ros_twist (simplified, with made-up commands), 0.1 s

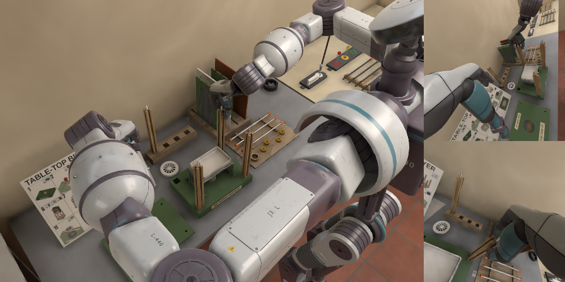R 549 77 265, 1 -1 -100, 100 -9 1, 26, tips 21 26 153, 22 91 155, 8 54 92. L 458 519 427, 0 0 -100, -71 71 0, 119, tips 22 14 152, 30 -130 154, 6 -130 154. Base. Camera -192 769 1241, 50 -43 -75, -66 -75 0

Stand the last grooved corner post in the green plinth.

right_twist: {linear: {x: 0.000, y: 0.000, z: 0.156}, angular: {x: 0.00, y: 0.00, z: 0.00}}
right_gripper: {position: 0.026}
right_thumb: {thumb_x: 0.000, thumb_y: 0.000, thumb_z: 0.000}
right_index: {index_x: 0.000, index_y: 0.000, index_z: 0.000}
right_middle: {middle_x: 0.000, middle_y: 0.000, middle_z: 0.000}
left_twist: {linear: {x: 0.000, y: 0.000, z: 0.000}, angular: {x: 0.00, y: 0.00, z: 0.00}}
left_gripper: {position: 0.119}
left_thumb: {thumb_x: 0.000, thumb_y: 0.000, thumb_z: 0.000}
left_index: {index_x: 0.000, index_y: 0.000, index_z: 0.000}
left_middle: {middle_x: 0.000, middle_y: 0.000, middle_z: 0.000}
cmd_vel: {linear: {x: 0.000, y: 0.000}, angular: {z: 0.00}}
